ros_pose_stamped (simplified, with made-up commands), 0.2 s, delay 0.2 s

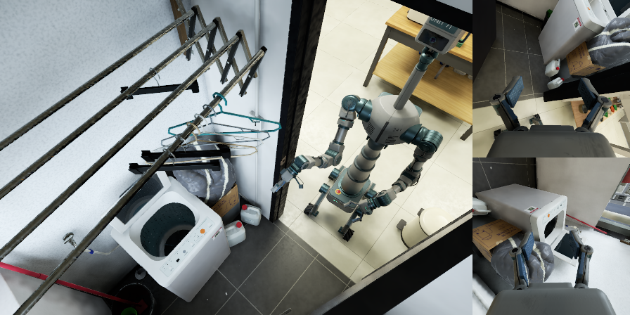R 691 -312 1116, 83 -23 -51, 54 6 84, 64. L 481 87 928, 68 -55 -49, -29 -81 51, 96. Base. Camera 1372 57 2749, -38 -36 -86, -62 78 -5
right_pose: {position: {x: 0.6908, y: -0.3123, z: 1.1156}, orientation: {x: 0.636, y: 0.594, z: 0.257, w: 0.421}}
right_gripper: {position: 0.0640}
left_pose: {position: {x: 0.4806, y: 0.0872, z: 0.9285}, orientation: {x: 0.863, y: -0.025, z: 0.403, w: 0.305}}
left_gripper: {position: 0.0960}
base: {forward: 0.0000, left: 0.0000, turn_left: 0.000}

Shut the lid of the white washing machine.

right_pose: {position: {x: 0.6910, y: -0.3119, z: 1.1157}, orientation: {x: 0.636, y: 0.594, z: 0.257, w: 0.421}}
left_pose: {position: {x: 0.4805, y: 0.0869, z: 0.9285}, orientation: {x: 0.865, y: -0.025, z: 0.400, w: 0.303}}
base: {forward: 0.1144, left: 0.0113, turn_left: -0.074}
